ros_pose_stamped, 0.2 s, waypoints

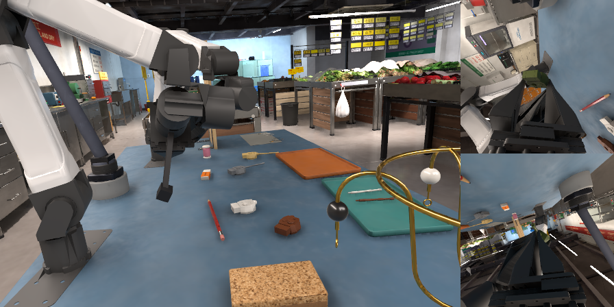R 200 -116 120, -33 85 -41, -94 -30 13, 3. L 183 -60 137, -70 -56 -44, 60 -13 -79, 40. Camera 360 -707 274, -4 96 -26, 100 2 -8
right_pose: {position: {x: 0.2004, y: -0.1160, z: 0.1198}, orientation: {x: -0.658, y: 0.523, z: 0.469, w: 0.273}}
right_gripper: {position: 0.0027}
left_pose: {position: {x: 0.1832, y: -0.0601, z: 0.1371}, orientation: {x: -0.544, y: -0.651, z: 0.519, w: 0.106}}
left_gripper: {position: 0.0398}

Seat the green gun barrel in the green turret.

right_pose: {position: {x: 0.2008, y: -0.1185, z: 0.1171}, orientation: {x: -0.662, y: 0.526, z: 0.463, w: 0.267}}
right_gripper: {position: 0.0177}
left_pose: {position: {x: 0.1806, y: -0.0572, z: 0.1383}, orientation: {x: -0.539, y: -0.654, z: 0.518, w: 0.116}}
left_gripper: {position: 0.0378}
